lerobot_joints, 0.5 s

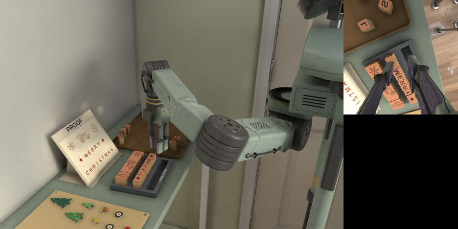R joints -77 104 74 120 70 97 60, 607 100 87, 0 0 -100, -96 27 0, 28. Torso joints 585. Base. Camera 170 936 633, 38 -82 -42, -91 -42 0
{"j1.pos": -77.4, "j2.pos": 104.2, "j3.pos": 74.0, "j4.pos": 119.8, "j5.pos": 69.8, "j6.pos": 96.5, "j7.pos": 60.0, "grip.pos": 24, "t1.pos": 585.5, "forward.pos": 0.0, "left.pos": 0.0, "turn_left.pos": 0.0}

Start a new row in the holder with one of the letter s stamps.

{"j1.pos": -63.1, "j2.pos": 104.2, "j3.pos": 74.5, "j4.pos": 123.0, "j5.pos": 69.5, "j6.pos": 94.6, "j7.pos": 63.9, "grip.pos": 24, "t1.pos": 585.4, "forward.pos": 0.0, "left.pos": 0.0, "turn_left.pos": 0.0}
